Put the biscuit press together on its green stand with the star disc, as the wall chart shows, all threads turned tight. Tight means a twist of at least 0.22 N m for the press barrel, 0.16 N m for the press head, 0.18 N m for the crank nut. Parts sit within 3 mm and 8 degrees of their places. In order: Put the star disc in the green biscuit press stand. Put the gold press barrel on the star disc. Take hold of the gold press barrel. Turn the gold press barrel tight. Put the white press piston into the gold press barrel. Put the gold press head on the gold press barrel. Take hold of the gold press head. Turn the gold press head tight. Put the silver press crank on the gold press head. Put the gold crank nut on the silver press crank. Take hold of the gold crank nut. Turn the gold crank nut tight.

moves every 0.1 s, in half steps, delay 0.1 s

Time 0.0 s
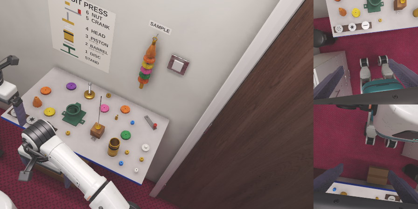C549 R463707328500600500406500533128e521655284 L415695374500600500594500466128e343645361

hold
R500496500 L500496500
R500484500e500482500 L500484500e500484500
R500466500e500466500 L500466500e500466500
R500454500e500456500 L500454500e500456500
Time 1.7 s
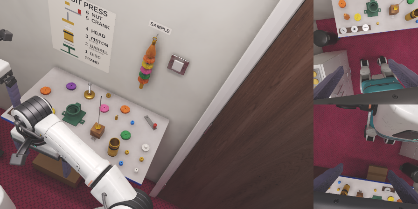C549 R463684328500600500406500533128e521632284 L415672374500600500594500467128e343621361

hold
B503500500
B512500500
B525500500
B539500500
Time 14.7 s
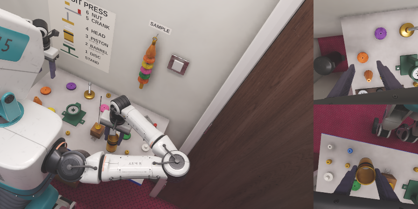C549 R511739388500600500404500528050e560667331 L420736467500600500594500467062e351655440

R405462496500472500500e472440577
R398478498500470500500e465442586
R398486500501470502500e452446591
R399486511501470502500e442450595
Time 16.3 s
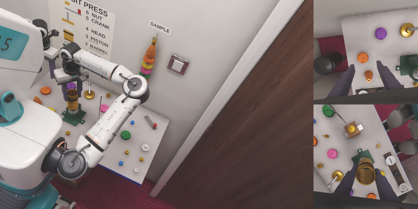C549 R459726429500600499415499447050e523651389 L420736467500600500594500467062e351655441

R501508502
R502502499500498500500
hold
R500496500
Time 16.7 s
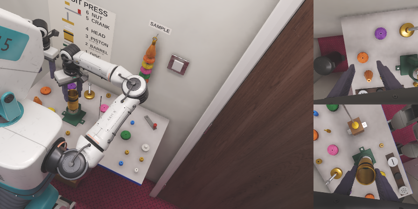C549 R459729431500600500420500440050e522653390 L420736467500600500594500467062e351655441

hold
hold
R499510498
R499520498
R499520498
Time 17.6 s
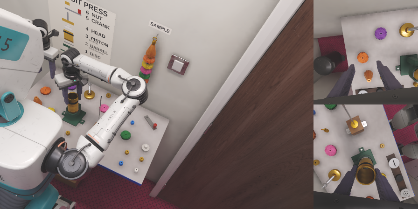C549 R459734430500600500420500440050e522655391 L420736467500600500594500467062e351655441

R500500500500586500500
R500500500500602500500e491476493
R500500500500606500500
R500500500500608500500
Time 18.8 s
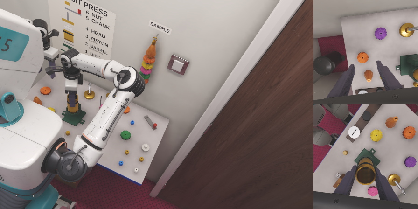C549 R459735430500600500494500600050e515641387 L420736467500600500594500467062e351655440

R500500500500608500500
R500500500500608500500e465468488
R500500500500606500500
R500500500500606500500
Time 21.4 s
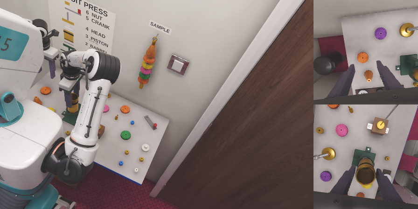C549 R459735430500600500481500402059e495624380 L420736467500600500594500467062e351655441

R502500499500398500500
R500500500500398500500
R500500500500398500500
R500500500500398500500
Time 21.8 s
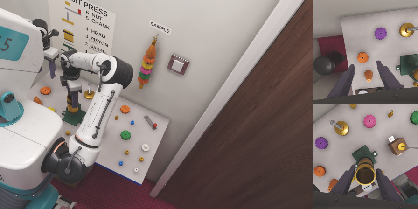C549 R459735430500600500555500417059e505630383 L420736467500600500594500467062e351655441

R500502500500398500500
R500500500500398500500
R500500500500398500500
R500500500500398500500
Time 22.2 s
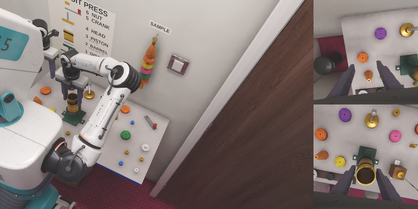C549 R459735430500600500598500479059e512637386 L420736467500600500594500467062e351655441

R500502500500398500500
R500500500500398500500e516524507
R500500500500398500500
R500500500500398500500
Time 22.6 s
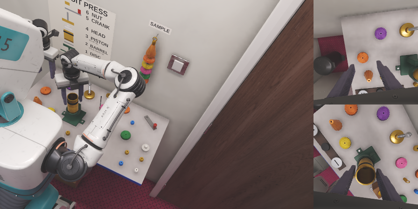C549 R459735430500600500585500553059e516643388 L420736467500600500594500467062e351655441

R500500500500398500500
R500500500500398500500e510522506
R500500500500398500500
R500500500500396500500
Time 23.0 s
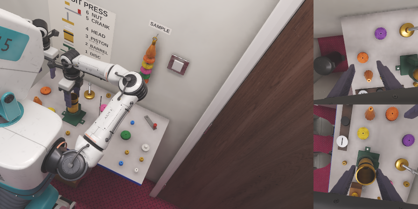C549 R459735430500600500523500597059e520649390 L420736467500600500594500467062e351655440

R500502500500396500500
R500502500500398500500e506518506
R500500500499406498500
R500498500500440500500
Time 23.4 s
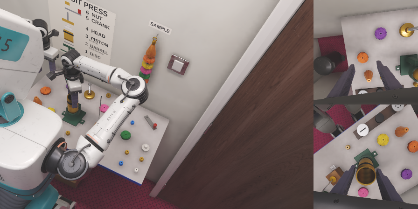C549 R459735430500600500448500585059e522654391 L420736467500600500594500467062e351655440

hold
hold
R500502500499500498481
hold
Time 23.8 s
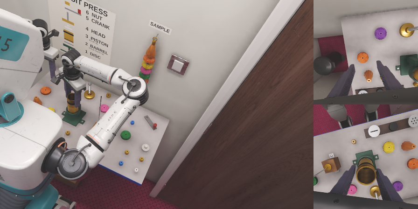C549 R459735430499600500427499569059e523656391 L420736467500600500594500467062e351655441

hold
hold
R500500500500508500500
R500500500500546500500
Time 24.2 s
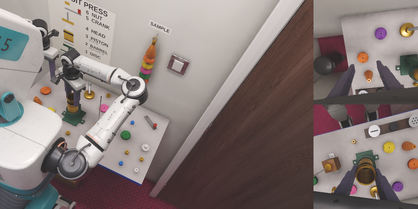C549 R459735430500600500427500568049e522656391 L420736467500600500594500467062e351655441

R500500500500588500500
R500500500500606500500e491474493
R500500500500608500500
R500500500500610500500
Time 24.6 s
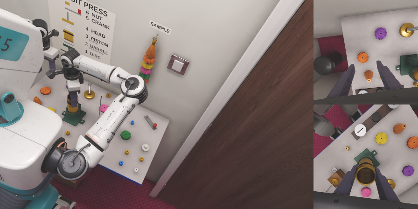C549 R459735430500600500464500593050e521652391 L420736467500600500594500467062e351655440

R500500500500610500500
R500500500500608500500e485470490
R500500500500608500500
R500500500500610500500
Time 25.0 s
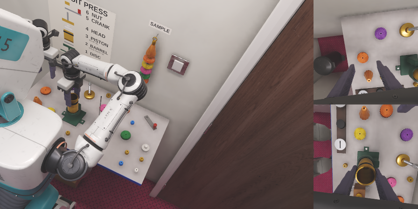C549 R459735430500600500553500585050e518647389 L420736467500600500594500467062e351655441

R500500500500610500500
R500500500500608500500e478468490
R500500500500608500500
R500500500500610500500
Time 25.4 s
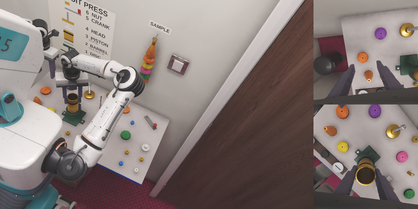C549 R459735430500600500596500529050e514641387 L420736467500600500594500467062e351655440

R500500500500610500500
R500500500500608500500
R500500500500608500500
R500500500500608500500e461466486
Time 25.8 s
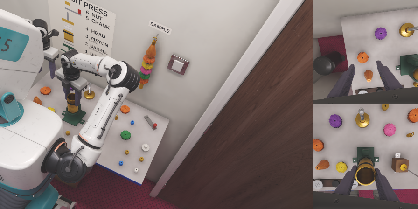C549 R459736430500600500581500441050e509634385 L420736467500600500594500467062e351655440

R500500500500610500500
R502500499500610500500
R502500499500608500500
R502500499500608500500
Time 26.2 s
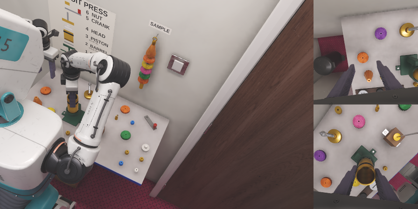C549 R459736430500600500511500401050e500628382 L420736467500600500594500467062e351655440

R502498499500600500510
R502498499500564500509
hold
hold
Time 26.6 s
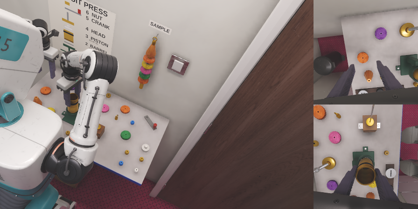C549 R459736430499600500446500416050e492623379 L420736467500600500594500467062e351655440

R500498500500500500500
hold
hold
hold
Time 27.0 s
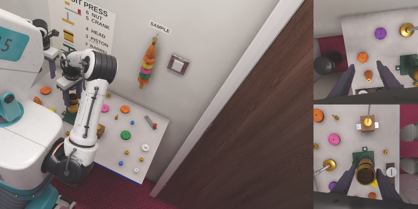C549 R459735430500600500444500417059e492623379 L420736467500600500594500467062e351655440

hold
R500502500500454500500
R500502500500408500500
R502500499500392500500
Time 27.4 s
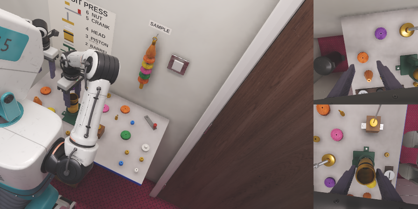C549 R459735430500600500456500410059e493624380 L420736467500600500594500467062e351655440

R500500500500392500500
R500500500500392500500
R500500500500392500500
R500500500500392500500
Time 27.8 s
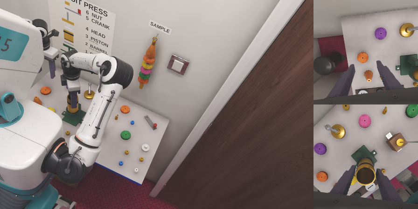C549 R459735430500600499545500411059e504630383 L420736467500600500594500467062e351655440

R500500500500394500500
R500500500500394500500
R500500500500392500500
R500500500500392500500e521524508
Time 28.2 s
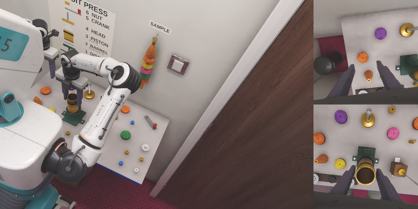C549 R459735430500600499596500471059e511637386 L420736467500600500594500467062e351655440

R500502500500392500500
R500502500500392500500
R500500500500392500500
R500500500500392500500
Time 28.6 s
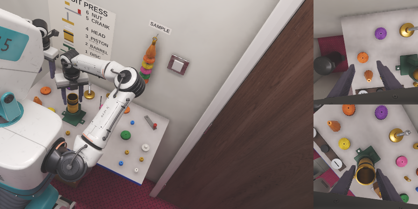C549 R459736430501600500586500550059e516643388 L420736467500600500594500467062e351655440

R500500500500392500500e515522505
R500500500500392500500
R500500500500392500500
R500500500500392500500
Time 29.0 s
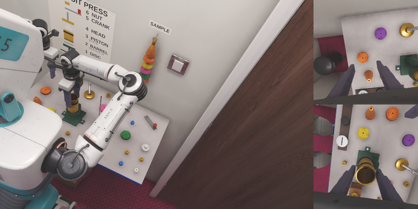C549 R459735430500600500522499598059e519649390 L420736467500600500594500467062e351655441

R500500500500392500500e508520505
R500502500500392500500
R500500500500400500500
R500500500499438498500
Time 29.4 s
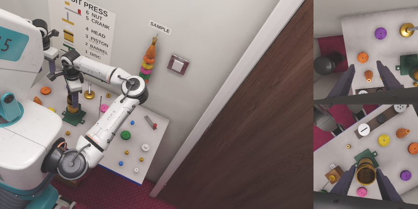C549 R459736430500600501444499583059e522654391 L420736467500600500594500467062e351655441

R500500500499478498500
hold
R500500500500500500481
R500500500
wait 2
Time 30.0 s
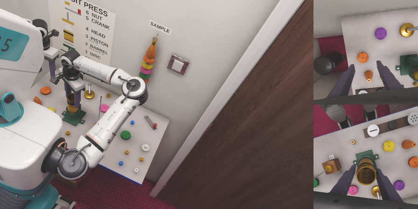C549 R459735430500600500430500571059e522656391 L420736467500600500594500467062e351655440

hold
hold
R500500500500508500500
R500500500500546500500
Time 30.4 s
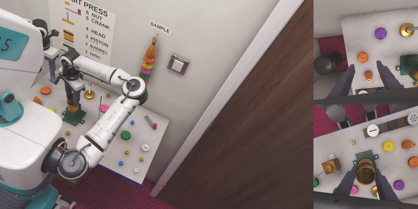C549 R459735430500600500430500571049e522656391 L420736467500600500594500467062e351655440

R500500500500588500500e492478495
R500500500500606500500
R500500500500608500500
R500500500500608500500e490474492
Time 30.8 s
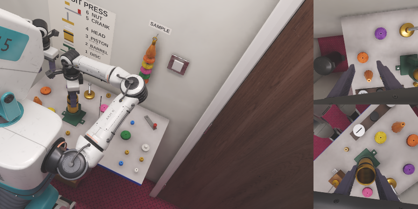C549 R459736430501600500477500597049e521652391 L420736467500600500594500467062e351655440

R500500500500610500500
R500500500500610500500
R500500500500608500500
R500500500500608500500e485470490
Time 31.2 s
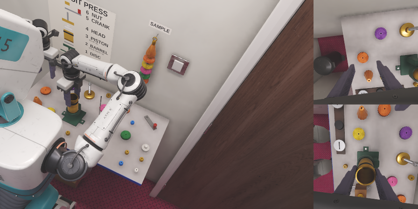C549 R459736430501600500556500583049e518647389 L420736467500600500594500467062e351655440

R500500500500610500500
R500500500500610500500
R500500500502608499500
R500500500502608499500e475466489
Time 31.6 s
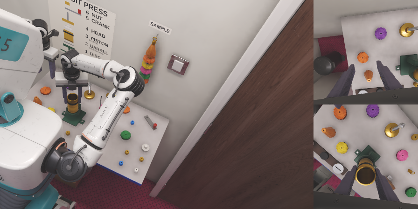C549 R459736430500600499599500515049e515641388 L420736467500600500594500467062e351655440

R500500500502608499500
R500500500502608499500 L500500500
R500500500500608500500
R500500500500610500500e462466483
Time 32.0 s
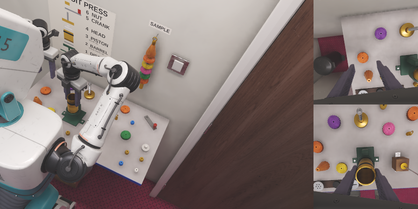C549 R459736430500600499584500446049e509635386 L420736467500600500594500467062e351655441

R500500500500610500500
R500500500500608500500
R502500499499608498500
R502500499499608498500
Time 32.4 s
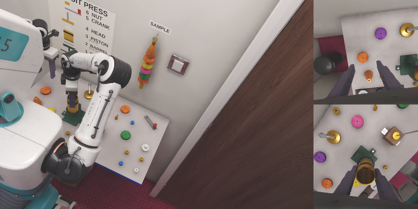C549 R459736430499600500517500401049e501628382 L420736467500600500594500467062e351655440

R502500499499600498510
R502500499499564498509
R502500499499524498500
hold
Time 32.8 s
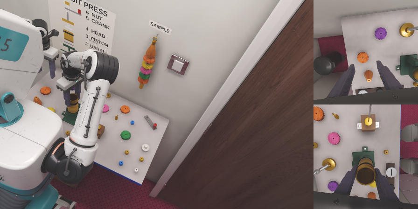C549 R459736430499600500443500418049e493624379 L420736467500600500594500467062e351655440

hold
hold
hold
hold
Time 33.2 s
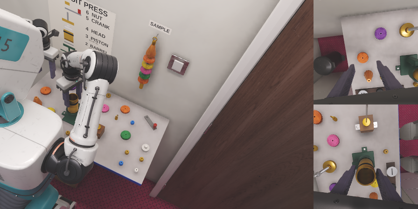C549 R459736430500600500441500419058e492624379 L420736467500600500594500467062e351655440

R500500500500454500500
R500500500500408500500
R500500500500392500500
R500500500500392500500
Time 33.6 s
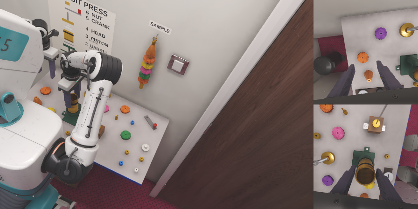C549 R459736430500600500472500404058e497626381 L420736467500600500594500467062e351655440

R500500500500392500500
R500500500500392500500
R500500500500390500500
R500500500500390500500
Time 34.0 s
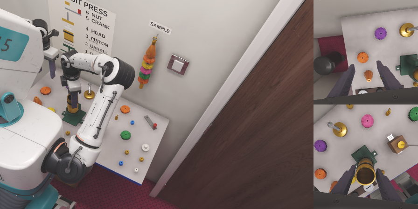C549 R459736430500600499551499414058e506632384 L420736467500600500594500467062e351655440

R500500500500392500500
R500502500500392500500
R500502500500392500500e522526510
R500500500500392500500
